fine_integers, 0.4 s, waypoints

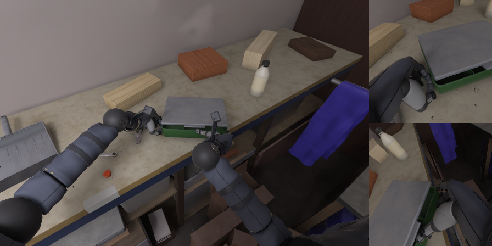R 526 -287 888, 87 -3 -49, -20 -94 -29, 75, tips 12 -12 123, 17 112 121, 6 44 74, -10 40 66, -21 39 60. L 622 -116 858, -19 -47 -86, -92 39 -1, 0, tips 17 -41 106, 19 -51 107, 6 -44 65, -10 -42 58, -21 -41 53. Camera 126 -28 1417, 65 -24 -72, -34 -94 0
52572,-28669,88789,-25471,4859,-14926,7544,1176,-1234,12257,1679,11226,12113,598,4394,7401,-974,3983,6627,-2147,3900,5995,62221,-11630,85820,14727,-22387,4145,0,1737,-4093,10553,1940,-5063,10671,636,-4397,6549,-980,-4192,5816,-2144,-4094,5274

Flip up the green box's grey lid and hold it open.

52753,-28530,89582,-23985,5682,-14079,5975,1806,-1262,12358,1423,9134,12683,600,4393,7391,-979,3986,6610,-2130,3902,5991,61849,-12245,85834,14639,-22412,4150,0,2037,-5892,9257,2340,-3359,9374,639,-4529,6064,-987,-4357,5499,-2175,-4276,4954
